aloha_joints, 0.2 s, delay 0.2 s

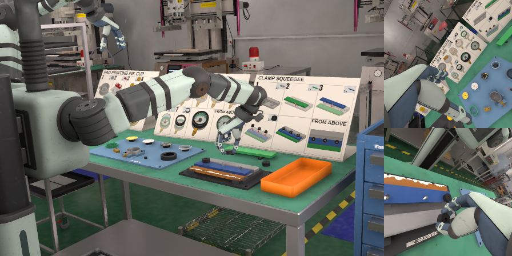R joints 111 26 15 47 -21 -94 -120, 539 -298 867, -1 0 -100, -63 78 0, 19, tips 12 24 104, 19 54 104, 6 57 105, -8 36 47. L joints 170 17 56 86 75 -42 -28, 442 123 1218, 0 0 -100, -100 0 0, 81, tips 13 10 103, 18 -89 104, 3 -89 105, -11 -90 102. Torso joints 627. Base. Camera -611 -1126 1298, 74 63 -24, 64 -77 -6
[2.961, 0.293, 0.980, 1.497, 1.301, -0.726, -0.482, 1.00, 0.013, 0.010, 0.103, 0.018, -0.089, 0.104, 0.003, -0.089, 0.105, -0.011, -0.090, 0.102, 1.944, 0.455, 0.261, 0.828, -0.367, -1.648, -2.095, 0.23, 0.012, 0.024, 0.104, 0.019, 0.054, 0.104, 0.006, 0.057, 0.105, -0.008, 0.036, 0.047, 0.627, 0.000, 0.000, 0.000]

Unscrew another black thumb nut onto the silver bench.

[2.963, 0.292, 0.981, 1.498, 1.302, -0.727, -0.481, 1.00, 0.013, 0.010, 0.103, 0.018, -0.089, 0.104, 0.003, -0.089, 0.105, -0.011, -0.090, 0.102, 1.806, 0.475, 0.510, 0.681, -0.063, -1.331, -1.778, 0.05, 0.013, 0.038, 0.100, 0.019, 0.048, 0.102, 0.006, 0.049, 0.103, -0.008, 0.036, 0.047, 0.627, 0.000, 0.000, 0.000]
